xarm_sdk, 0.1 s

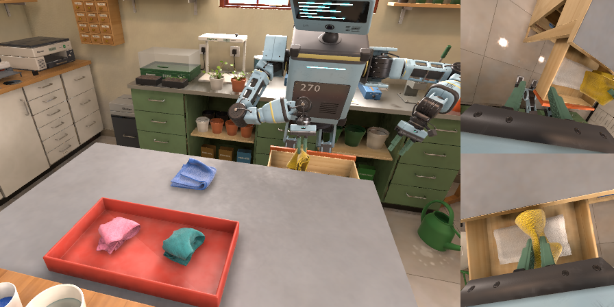R 380 -61 845, 41 9 -91, 7 -100 -6, 12. L 335 338 884, 13 -35 -93, 16 -92 36, 46. Base. Camera 1543 -146 1476, -85 -18 -50, -22 98 2
right.set_servo_cartesian([380.3, -61.2, 844.6, -176.0, -24.3, 2.2])
right.set_gripper_position(96)
left.set_servo_cartesian([334.6, 338.4, 884.0, 158.7, -3.5, 11.0])
left.set_gripper_position(354)
base.move(0.0, 0.0, 0.0)

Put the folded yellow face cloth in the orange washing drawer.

right.set_servo_cartesian([379.8, -46.6, 831.3, -174.4, -24.2, 1.5])
right.set_gripper_position(58)
left.set_servo_cartesian([334.9, 338.6, 884.2, 158.6, -3.5, 11.0])
base.move(0.0, -0.1, 0.0)
